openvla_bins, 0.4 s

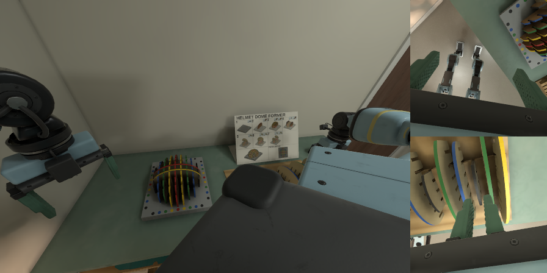R 558 111 651, 0 83 56, 98 -11 17, 16. L -261 118 301, 0 82 57, 66 -43 62, 110. Base. Head -49 34. Camera 625, 0 -83 -56

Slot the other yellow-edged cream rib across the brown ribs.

159 135 135 128 130 129 38 128 128 128 128 128 128 255 128 128 128 128 128
